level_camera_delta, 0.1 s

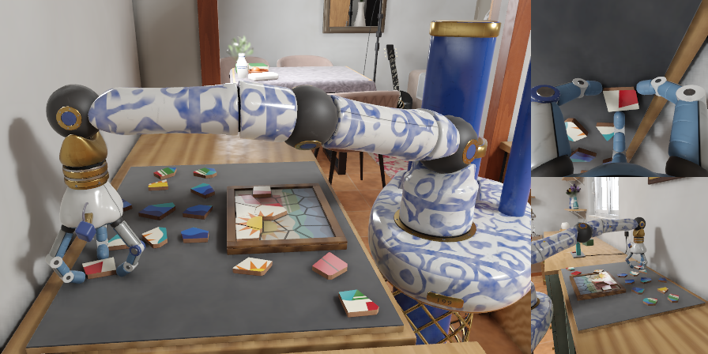R -258 391 587, 0 100 0, -97 0 24, 54, tips 0 -35 136, 30 17 137, -31 18 136. Base. Camera 407, 0 37 93, 100 0 0

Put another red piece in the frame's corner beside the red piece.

R500500500500500500496t500503497i497499497m504498497
